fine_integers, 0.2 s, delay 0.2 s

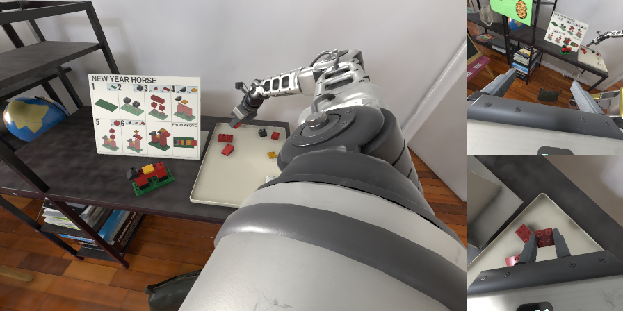R 403 -686 73, 52 -11 -85, -20 -98 0, 31. L 318 401 276, 53 -78 -34, -82 -57 4, 110. Base. Head -62 43. Camera 80 -73 523, 35 -65 -68, -88 -48 0
40287,-68634,7329,29486,-2997,8417,3066,31824,40116,27574,19574,-9867,13505,11000,0,0,0,-10737,7437

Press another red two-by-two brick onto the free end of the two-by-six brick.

41133,-57773,10491,30562,2487,8628,0,31826,40123,27573,19574,-9866,13503,11000,19,-2,3,-10734,7437
